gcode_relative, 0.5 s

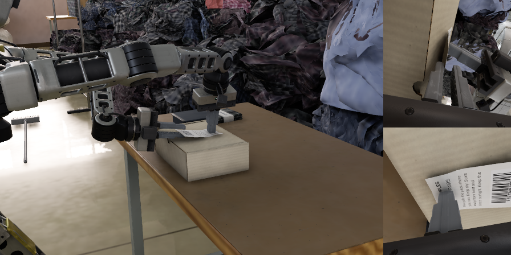R 601 -2 91, 1 27 -96, -100 0 -1, 0. L 508 1 96, 98 -9 -17, 17 -2 99, 12. Base. Camera 70 -1190 483, 35 89 -29, 92 -38 -4

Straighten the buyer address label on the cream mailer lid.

T1 G91 G1 X-0.5 Y-0.1 Z9.8 A0.0 B0.4 C0.4 S0.0
T2 G91 G1 X-11.4 Y1.5 Z1.9
